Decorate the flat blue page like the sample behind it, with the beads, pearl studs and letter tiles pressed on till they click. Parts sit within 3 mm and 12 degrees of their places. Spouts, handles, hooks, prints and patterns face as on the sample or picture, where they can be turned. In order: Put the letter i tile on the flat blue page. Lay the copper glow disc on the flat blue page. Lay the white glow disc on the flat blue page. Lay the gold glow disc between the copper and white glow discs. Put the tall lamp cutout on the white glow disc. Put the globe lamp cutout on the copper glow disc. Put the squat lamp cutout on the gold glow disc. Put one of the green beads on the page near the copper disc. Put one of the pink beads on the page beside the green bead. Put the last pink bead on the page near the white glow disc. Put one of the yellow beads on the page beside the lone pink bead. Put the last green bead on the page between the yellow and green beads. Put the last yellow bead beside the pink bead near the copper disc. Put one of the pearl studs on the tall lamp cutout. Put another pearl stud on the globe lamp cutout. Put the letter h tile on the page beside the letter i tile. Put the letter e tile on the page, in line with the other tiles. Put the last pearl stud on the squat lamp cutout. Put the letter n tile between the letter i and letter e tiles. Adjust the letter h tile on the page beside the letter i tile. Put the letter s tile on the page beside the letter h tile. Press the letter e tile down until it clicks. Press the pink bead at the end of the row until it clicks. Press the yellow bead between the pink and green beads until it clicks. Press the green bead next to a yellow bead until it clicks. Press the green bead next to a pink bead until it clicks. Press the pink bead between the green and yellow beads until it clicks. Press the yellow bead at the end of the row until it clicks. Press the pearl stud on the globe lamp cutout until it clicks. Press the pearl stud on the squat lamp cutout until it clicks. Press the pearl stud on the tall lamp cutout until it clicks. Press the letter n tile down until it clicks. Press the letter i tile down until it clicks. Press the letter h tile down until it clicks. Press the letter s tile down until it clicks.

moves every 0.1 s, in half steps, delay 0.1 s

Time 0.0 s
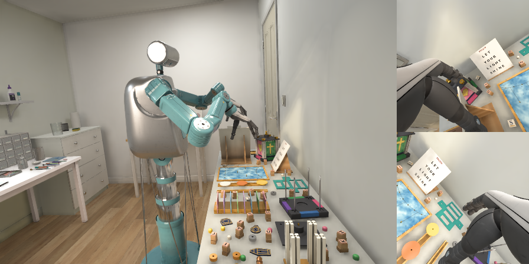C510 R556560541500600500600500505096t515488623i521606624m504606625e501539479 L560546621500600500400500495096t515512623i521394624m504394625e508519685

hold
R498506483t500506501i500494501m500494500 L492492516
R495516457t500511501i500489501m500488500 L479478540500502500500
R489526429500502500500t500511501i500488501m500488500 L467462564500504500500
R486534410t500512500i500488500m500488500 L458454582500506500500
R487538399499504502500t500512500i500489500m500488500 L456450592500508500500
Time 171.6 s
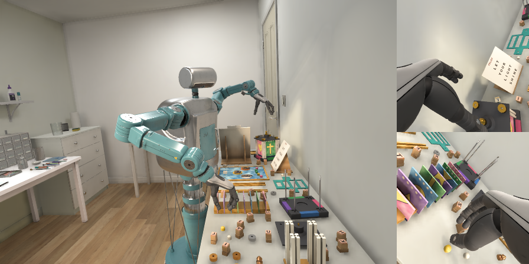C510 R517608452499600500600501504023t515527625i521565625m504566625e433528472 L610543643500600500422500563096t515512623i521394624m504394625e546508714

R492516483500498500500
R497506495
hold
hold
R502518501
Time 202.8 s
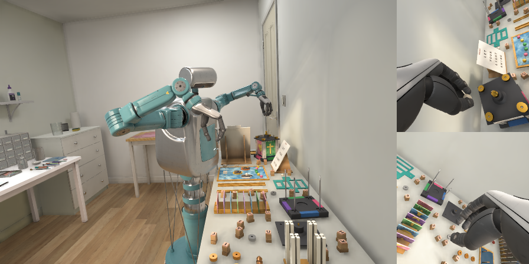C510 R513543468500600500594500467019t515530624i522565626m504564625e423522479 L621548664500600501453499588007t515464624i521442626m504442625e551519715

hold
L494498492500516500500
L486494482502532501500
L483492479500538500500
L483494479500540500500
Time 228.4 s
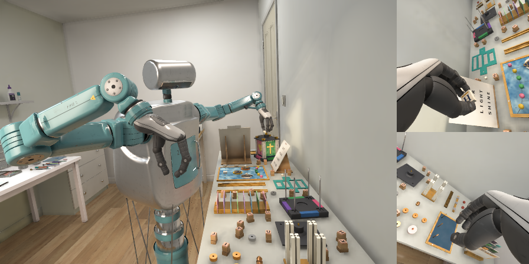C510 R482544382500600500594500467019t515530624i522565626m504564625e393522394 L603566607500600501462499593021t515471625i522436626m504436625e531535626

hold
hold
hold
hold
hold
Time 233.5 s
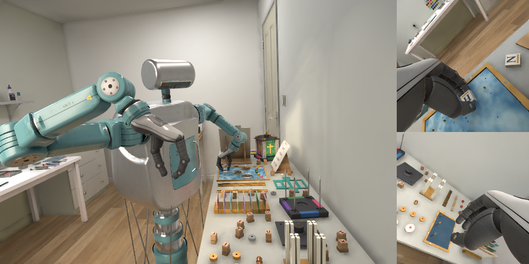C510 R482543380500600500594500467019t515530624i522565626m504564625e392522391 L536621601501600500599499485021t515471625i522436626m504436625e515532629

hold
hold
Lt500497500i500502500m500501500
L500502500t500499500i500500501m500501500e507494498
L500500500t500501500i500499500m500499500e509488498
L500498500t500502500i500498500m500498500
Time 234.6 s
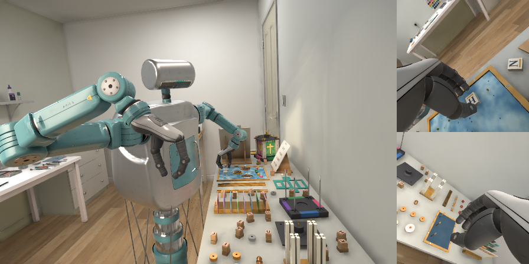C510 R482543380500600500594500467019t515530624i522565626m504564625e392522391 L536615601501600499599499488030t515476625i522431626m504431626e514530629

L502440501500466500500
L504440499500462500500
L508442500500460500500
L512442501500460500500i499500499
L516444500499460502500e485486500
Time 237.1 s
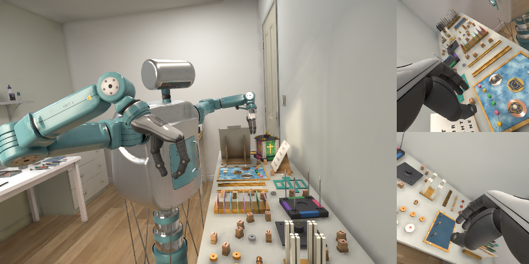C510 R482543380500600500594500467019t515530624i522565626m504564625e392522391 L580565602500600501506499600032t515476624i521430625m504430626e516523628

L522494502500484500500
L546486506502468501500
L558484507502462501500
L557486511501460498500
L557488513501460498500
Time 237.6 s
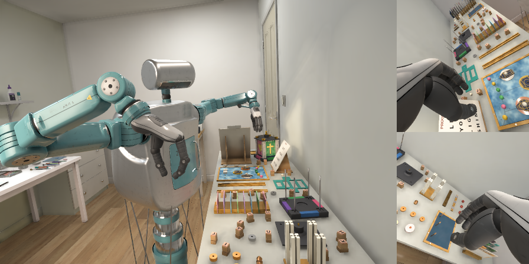C510 R482543380500600500594500467019t515530624i522565626m504564625e392522391 L589562603499600501484499599032t515476624i521430625m504430626e519523627

L558490517500460500500
L557494519500462500500
L557498521501462498500
L553502526501460498500
L552506530500460500500
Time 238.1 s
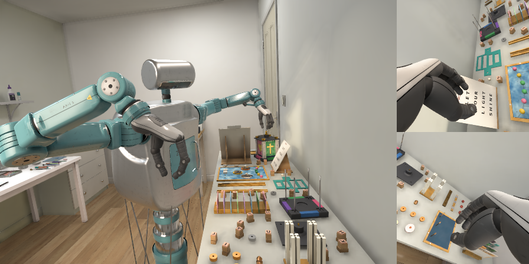C510 R482543380500600500594500467019t515530624i522565626m504564625e392522391 L604561608499600501450499587032t515476624i521430625m504430626e526523625

L550512531500460500500
L547516533502460499500
L542520536502462499500
L540524537501462498500
L536532536500460500500
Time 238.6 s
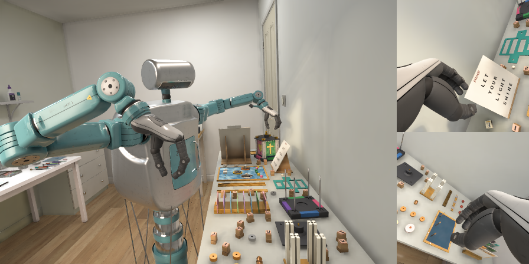C510 R482543380500600500594500467019t515530624i522565626m504564625e392522391 L617565617498600501423498563032t515476624i521430625m504430626e531524623

L533538533500460500500
L530542528502460499500
L526546525502462499500
L521550522500462500500
L520554518500460500500
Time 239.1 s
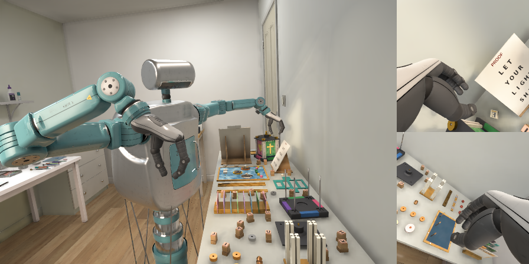C510 R482543380500600500594500467019t515530624i522565626m504564625e392522391 L625576624498600500405498532032t515476624i521430625m504430626e534526621

L515556514501460498500
L512556511501462498500
L508558510500462500500
L507560506500460500500
L505560503500460500500
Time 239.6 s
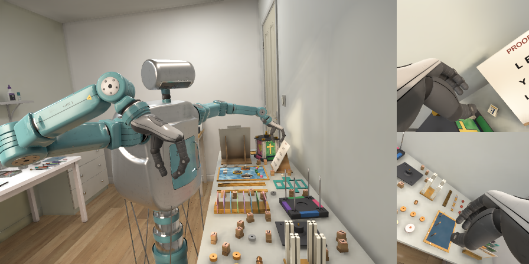C510 R482543380500600500594500467019t515530624i522565626m504564625e392522391 L628591628498600499400498496032t515476624i521430625m504430626e535527621

L504560501500460500500
L502560501500460500500
L499558502500462500500
L500552500500472500500
L502542501500482500500
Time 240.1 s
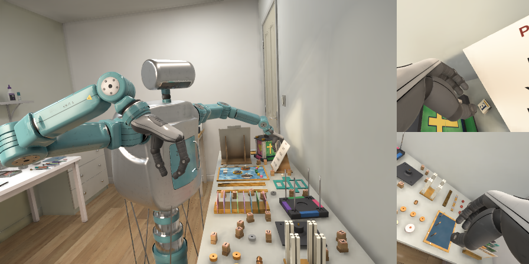C510 R482543380500600500594500467019t515530624i522565626m504564625e392522391 L629606628498600499407498462032t515476624i521430625m504430626e539531618

L500526500500490500500
hold
hold
hold
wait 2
L500518500
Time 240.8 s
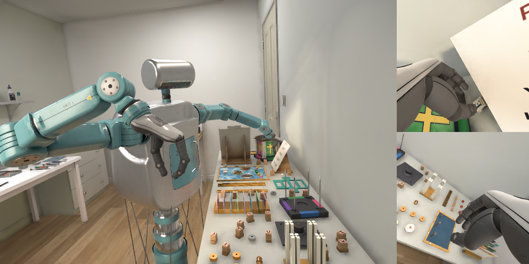C510 R482543380500600500594500467019t515530624i522565626m504564625e392522391 L629611628498600499410498457032t515476624i521430625m504430626e541533617

L500536500502498499500
L498546499
L498544501
L498534501
L500524500
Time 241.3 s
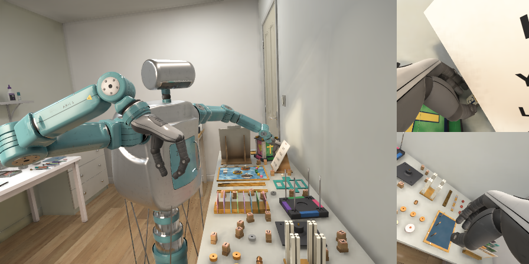C510 R482543380500600500594500467019t515530624i522565626m504564625e392522391 L628619628499600500410499456032t515476624i521430625m504430626e543537615

L500514500
L500510500
hold
hold
Lt500498500i500501500m500503499
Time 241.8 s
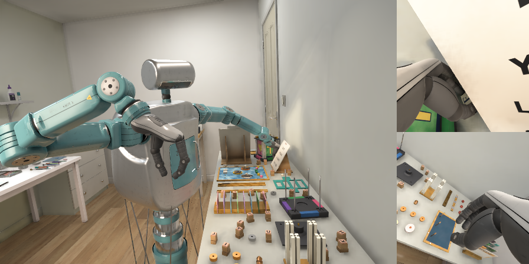C510 R482543380500600500594500467019t515530624i522565626m504564625e392522391 L628623628499600500410499456031t515476624i521430625m504430625e544539613

L501500498t500496501i500503501m500505500
Lt500496500
Lt500496500i500504500m500505500
Lt500495500i500507500m500505500
Li500507500m500505500
Lt500501500i500506500m501500500
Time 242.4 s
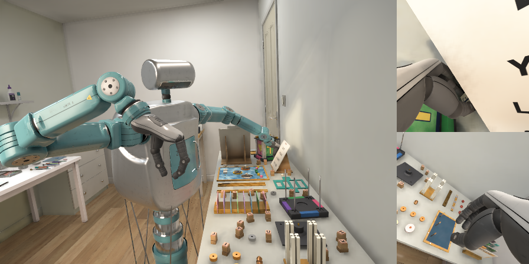C510 R482543380500600500594500467019t515530624i522565626m504564625e392522391 L629623628499600500410499456021t515472625i521435626m504436626e544539613

Lt500496499i500502499m500501499
hold
Lt500492499i500503499m500503500
L500498500t500494499m500503500
L500492500
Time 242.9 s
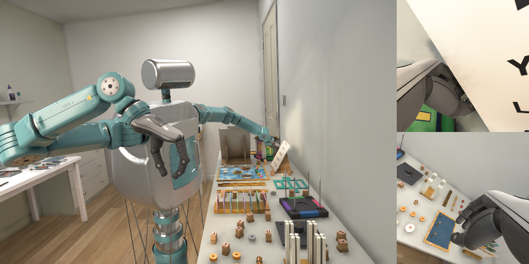C510 R482543380500600500594500467019t515530624i522565626m504564625e392522391 L628623628499600500410499456021t515472625i521436626m504437626e544539613

L500482500
L499474502
L499466502
L502460501
L500462500
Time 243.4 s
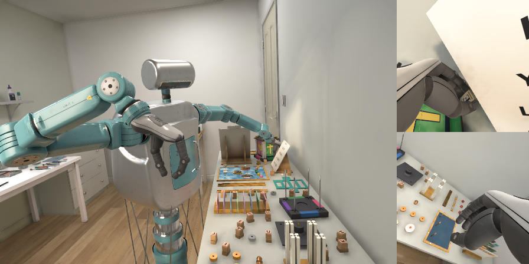C510 R482543380500600500594500467019t515530624i522565626m504564625e392522391 L628617628499600500410499456020t515472625i521436626m504437626e542536615

L500466500
L500480500
hold
hold
L501472498500506500500
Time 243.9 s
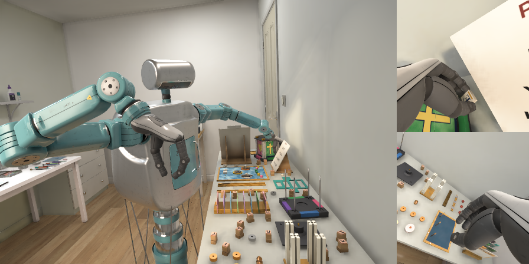C510 R482543380500600500594500467019t515530624i522565626m504564625e392522391 L628611628499600500410499456020t515472625i521436626m504437626e540533617

L501442498500514500500
L498422499500526500500
L497420497499534502500
L494420492499538502500
L487422486500540500500
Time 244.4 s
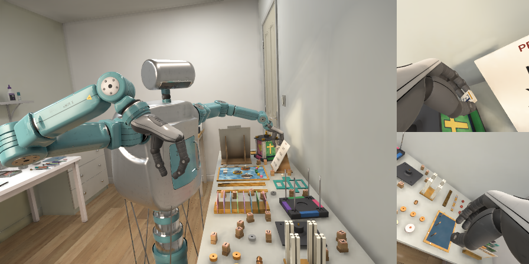C510 R482543380500600500594500467019t515530624i522565626m504564625e392522391 L628595628498600500403498475020t515472625i521436626m504437626e536528620

L475428475500540500500
L466438464500538500500
L457458452498538499500
L451478444498540501500e459486516
L447496441499540502500
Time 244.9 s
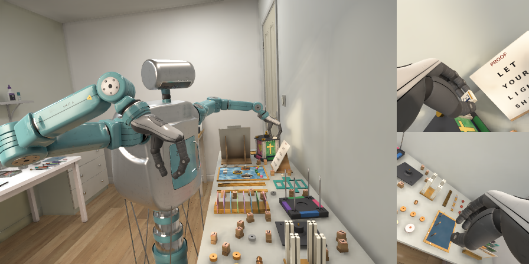C510 R482543380500600500594500467019t515530624i522565626m504564625e392522391 L620579619499600501401499511020t515472625i521436626m504437626e526521625

L445510440499538502500
L445520440500538500500
L447524441500538500500
L447526441499538502500
L447528441498540501500
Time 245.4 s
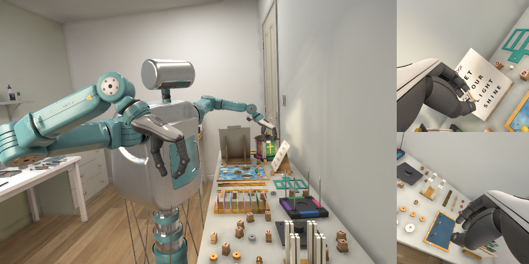C510 R482543380500600500594500467019t515530624i522565626m504564625e392522391 L605583603499600502410499545020t515472625i521436626m504437626e517518628

L447528443498540501500
L447528443499538502500
L447528443500538500500
L447526441500538500500
L449526441499538502500
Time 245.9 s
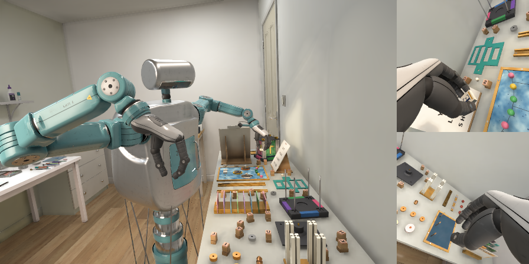C510 R482543380500600500594500467019t515530624i522565626m504564625e392522391 L591590588500600502432499573020t515472625i521436626m504437626e513519629

L447528441499540502500
L447528443499540502500
L447526443500538500500
L449526443500538500500e511514499
L449526441499538502500
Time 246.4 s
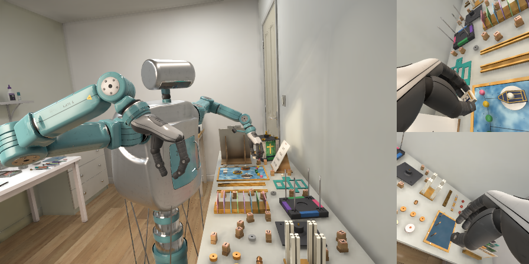C510 R482543380500600500594500467019t515530624i522565626m504564625e392522391 L577597573500600502462498592020t515472625i521436626m504437626e514520629

L449526441498538501500
L447528443500538500500t501494499
L447528443500540500500
L447526441499540502500
L447526441499538502500
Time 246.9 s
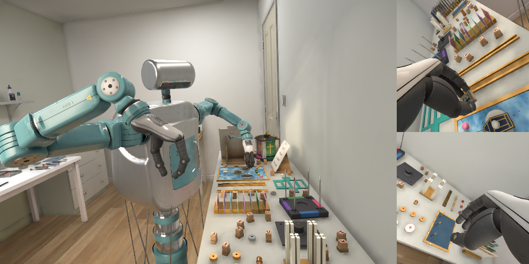C510 R482543380500600500594500467019t515530624i522565626m504564625e392522391 L563604557501600502497498600020t515472625i521436626m504437626e520523627

L447526443500536500500
L447526443500534500500
L452524446500528500500
L470516465500516500500
hold
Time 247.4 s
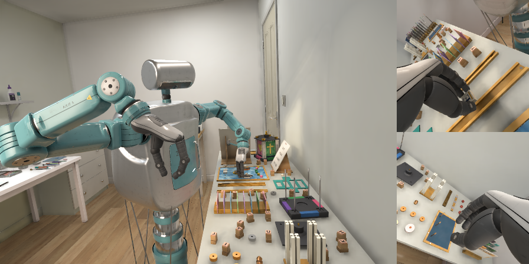C510 R482543380500600500594500467019t515530624i522565626m504564625e392522391 L549611543501600502526498596020t515472625i521436626m504437626e532528622

hold
hold
hold
hold
B500500504
B500500516
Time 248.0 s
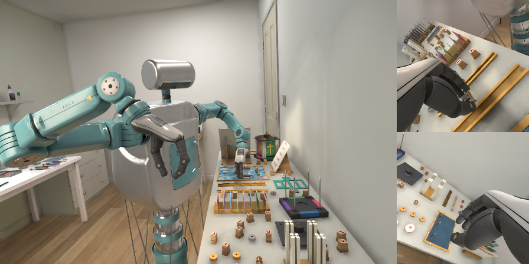C510 R482543380500600500594500467019t515530624i522565626m504564625e392522391 L549611542501600502527498596020t515472625i521436626m504437626e533529622

L500500500 B500499532
B500499547
B501499559
B501498565
B500498566
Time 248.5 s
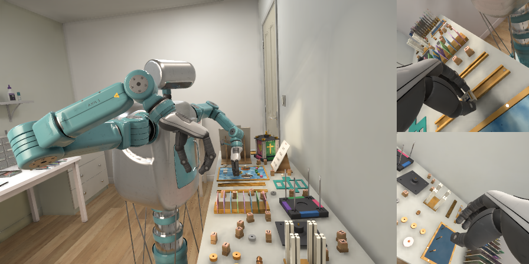C510 R499543385500600500598500480019t515530624i522565626m504564625e409522383 L543611555501600502513498599020t515472625i521436626m504437626e517529631

B500498561
B500499553
B501499540
B501499524
hold
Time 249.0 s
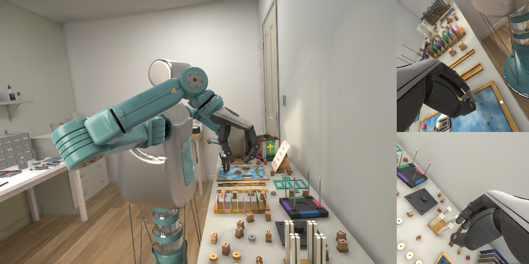C510 R525543397500600500600500501019t515530624i522565626m504564625e437522376 L532611573500600502492498600020t515472625i521436626m504437626e490529642

hold
hold
hold
hold
L501506498500510500500
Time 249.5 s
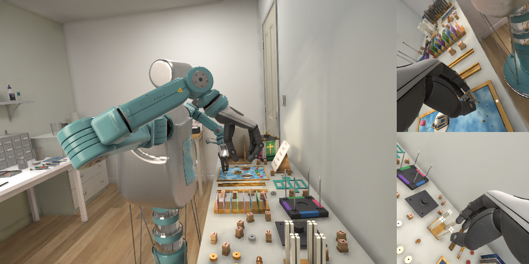C510 R527543398500600500600500503019t515530624i522565626m504564625e439522375 L531611573500600502490498600020t515472625i521436626m504437626e488529642

L501510496500520500500
L503516497500526500500
L503520497500530500500
L501524498500530500500
L501524498500526500500
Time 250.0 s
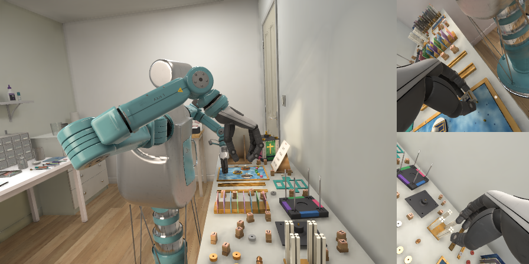C510 R527543398500600500600500503019t515530624i522565626m504564625e439522375 L532614573501600502508498600020t515472625i521436626m504437626e493532641

L500518500500514500500
L500512500t500495499i500504499m500503499
L500508500t499497499
Lt499499500i500502500m500502500
Lt499497500i500504500m500505500
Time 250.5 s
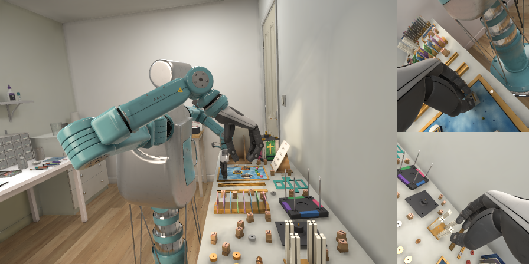C510 R527543398500600500600500503019t515530624i522565626m504564625e439522375 L532619572501600502520498598011t516466624i521441625m504440625e498534640

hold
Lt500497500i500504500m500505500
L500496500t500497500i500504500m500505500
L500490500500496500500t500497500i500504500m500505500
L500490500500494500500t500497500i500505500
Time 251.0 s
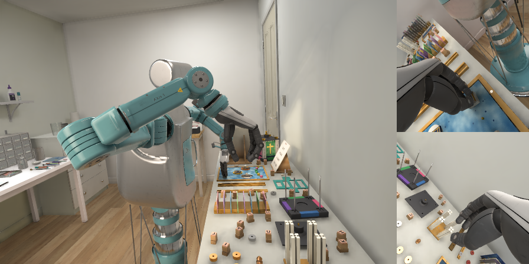C510 R527543398500600500600500503019t515530624i522565626m504564625e439522375 L532619572501600502520498598002t515463624i521445625m504446625e498534640

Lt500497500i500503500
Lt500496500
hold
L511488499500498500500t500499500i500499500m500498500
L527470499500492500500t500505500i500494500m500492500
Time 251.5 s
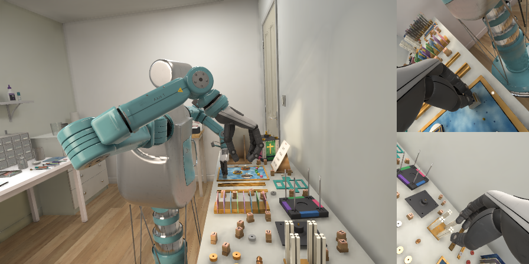C510 R527543398500600500600500503019t515530624i522565626m504564625e439522375 L532617572501600502517498599000t515459624i521448626m504450625e497534640

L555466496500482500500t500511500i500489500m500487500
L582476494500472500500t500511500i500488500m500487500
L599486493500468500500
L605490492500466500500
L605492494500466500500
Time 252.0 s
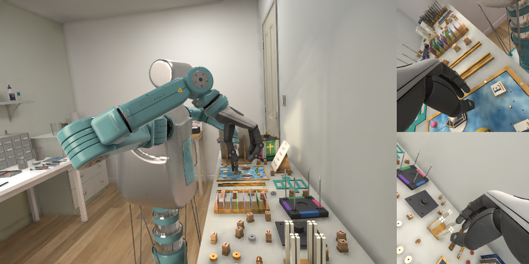C510 R527543398500600500600500503019t515530624i522565626m504564625e439522375 L548611571500600502499498600018t515470624i521436626m504436625e502535638

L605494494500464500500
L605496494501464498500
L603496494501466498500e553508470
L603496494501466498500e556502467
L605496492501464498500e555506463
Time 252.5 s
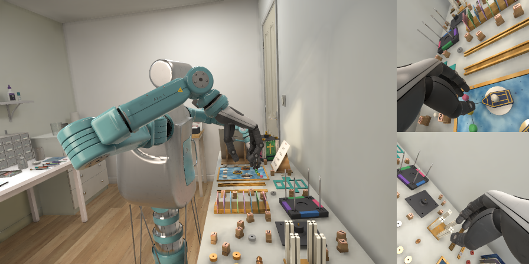C510 R527543398500600500600500503019t515530624i522565626m504564625e439522375 L575609569499600502468498595021t515471624i521435626m504435625e516539631

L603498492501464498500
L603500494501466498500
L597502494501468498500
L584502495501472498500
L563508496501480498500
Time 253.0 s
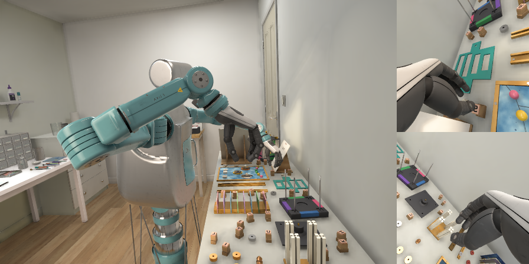C510 R527543398500600500600500503019t515530624i522565626m504564625e439522375 L603609567498600501440498580021t515471624i521435626m504435625e530542620

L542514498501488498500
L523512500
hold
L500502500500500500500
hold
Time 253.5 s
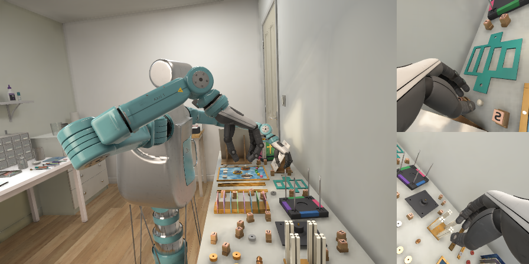C510 R527543398500600500600500503019t515530624i522565626m504564625e439522375 L613611566499600501432498573021t515471624i521435626m504435625e536544613

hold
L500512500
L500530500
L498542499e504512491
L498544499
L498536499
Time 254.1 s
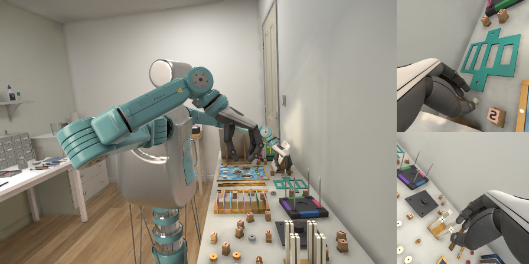C510 R527543398500600500600500503019t515530624i522565626m504564625e439522375 L612617566499600501432498573021t515471624i521435626m504435625e536546612

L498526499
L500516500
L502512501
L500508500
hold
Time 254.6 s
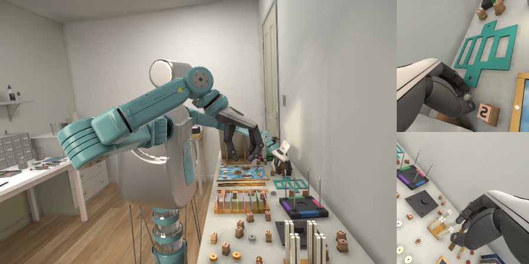C510 R527543398500600500600500503019t515530624i522565626m504564625e439523375 L612623566499600501432498573021t515471624i521435626m504435625e537549610

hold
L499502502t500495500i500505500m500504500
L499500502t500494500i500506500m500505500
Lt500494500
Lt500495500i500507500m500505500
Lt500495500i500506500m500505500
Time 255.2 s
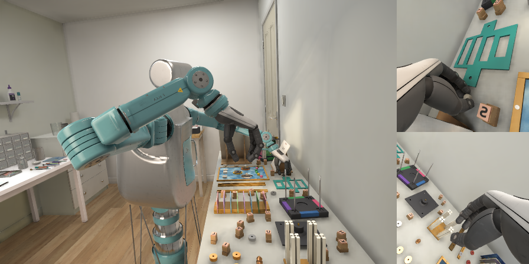C510 R527543398500600500600500503019t515530624i522565626m504564625e439523375 L612623566499600501432498573011t515466625i521440626m504439625e537549610

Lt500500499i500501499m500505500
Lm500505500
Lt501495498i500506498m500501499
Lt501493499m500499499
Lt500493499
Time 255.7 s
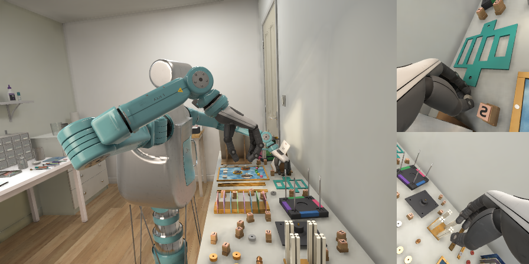C510 R527543398500600500600500503019t515530624i522565626m504564625e439523375 L612623566499600501432498573007t515466624i521443625m504444625e536549610

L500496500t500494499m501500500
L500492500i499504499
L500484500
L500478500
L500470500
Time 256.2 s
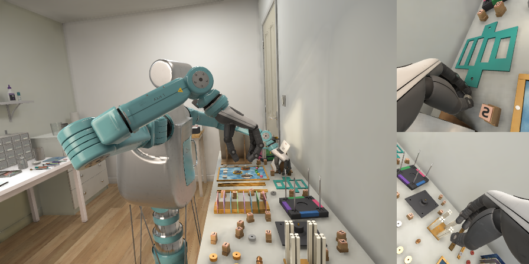C510 R527543398500600500600500503019t515530624i522565626m504564625e439523375 L612621566499600501432498573007t514465625i521443626m504442626e536548610

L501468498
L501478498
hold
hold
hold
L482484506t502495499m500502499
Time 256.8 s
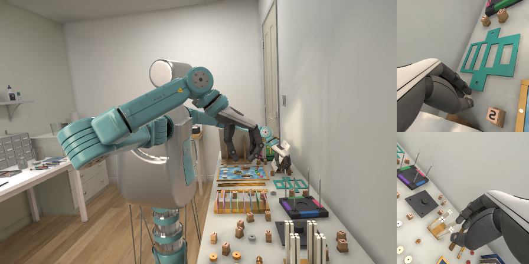C510 R527543398500600500600500503019t515530624i522565626m504564625e439523375 L612616566499600501432498573007t514465625i521443626m504442626e536546612

L459468514500498500500
L431470526500496500500
L411484533500494500500
L400492536500492500500e422470569
L395496537499492502500
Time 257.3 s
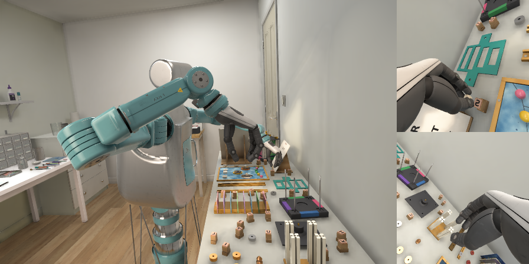C510 R527543398500600500600500503019t515530624i522565626m504564625e439523375 L599610571499600502430498571007t515465625i521443626m504443625e526541624

L395498537499492502500
L397500537499494502500
L398504536499494502500
L398506536499494502500
L403510533499494502500
